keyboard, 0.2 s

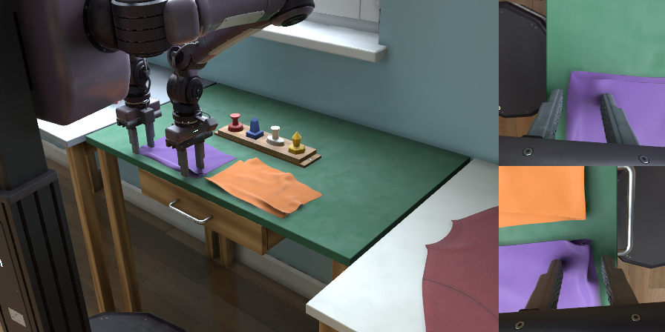R -164 672 1245, 0 100 0, -67 0 -74, 40. L -307 671 1375, 0 100 0, 67 0 74, 40. Base. Camera 1430, -2 47 88, 100 4 0

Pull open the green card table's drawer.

R> a3 r12 s1 x8 L> a3 r10 s2 x8
